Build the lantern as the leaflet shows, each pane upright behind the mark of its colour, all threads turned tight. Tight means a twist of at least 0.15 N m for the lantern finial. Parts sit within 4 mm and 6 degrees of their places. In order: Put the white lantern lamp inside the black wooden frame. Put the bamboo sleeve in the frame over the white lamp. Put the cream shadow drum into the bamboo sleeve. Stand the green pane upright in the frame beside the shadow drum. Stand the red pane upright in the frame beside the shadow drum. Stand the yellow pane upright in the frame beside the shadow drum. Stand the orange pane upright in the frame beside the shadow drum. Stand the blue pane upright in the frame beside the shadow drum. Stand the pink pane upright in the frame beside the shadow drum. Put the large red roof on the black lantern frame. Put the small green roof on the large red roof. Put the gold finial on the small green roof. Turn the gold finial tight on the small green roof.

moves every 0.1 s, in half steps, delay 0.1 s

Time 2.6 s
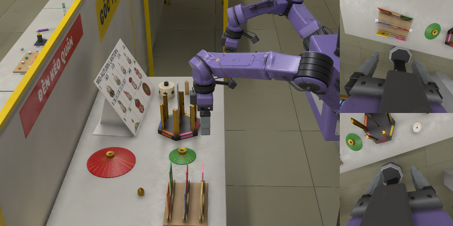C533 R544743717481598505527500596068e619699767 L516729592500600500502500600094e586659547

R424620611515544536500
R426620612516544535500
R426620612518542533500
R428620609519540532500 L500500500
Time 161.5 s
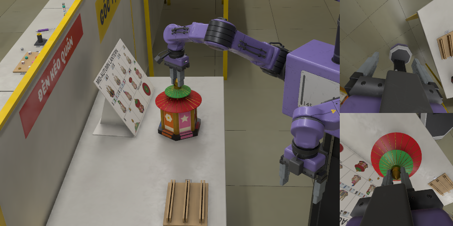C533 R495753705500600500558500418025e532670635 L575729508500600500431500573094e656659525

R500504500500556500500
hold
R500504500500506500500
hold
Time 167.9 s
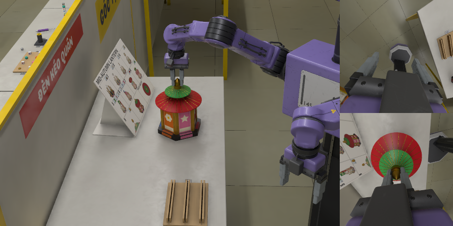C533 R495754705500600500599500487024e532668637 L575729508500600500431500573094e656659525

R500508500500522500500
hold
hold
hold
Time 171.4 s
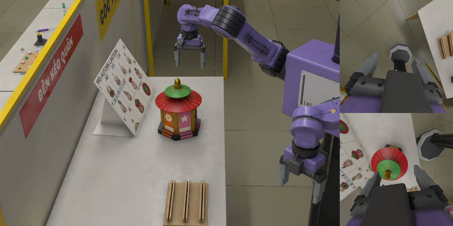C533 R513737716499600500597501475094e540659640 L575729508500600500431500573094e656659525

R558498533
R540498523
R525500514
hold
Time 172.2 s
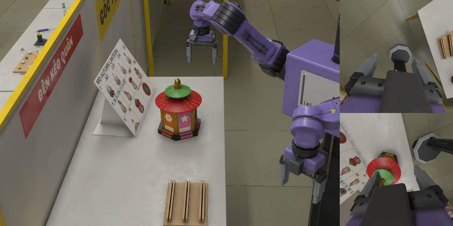C533 R521737721500600500597500475094e539658642 L575729508500600500431500573094e656659525

hold
hold
hold
hold
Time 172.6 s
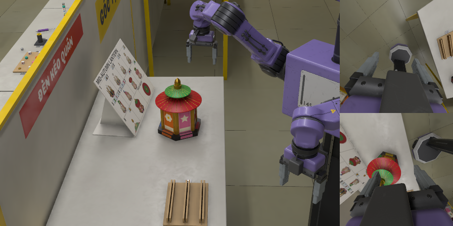C533 R521737721500600500597500475094e539658642 L575729508500600500431500573094e656659525

hold
hold
hold
hold
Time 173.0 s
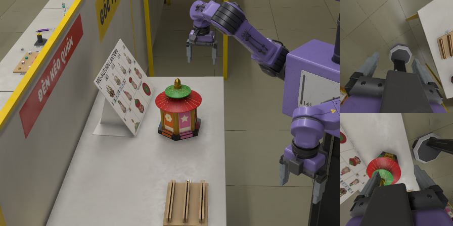C533 R521737721500600500597500475094e539658642 L575729508500600500431500573094e656659525

done
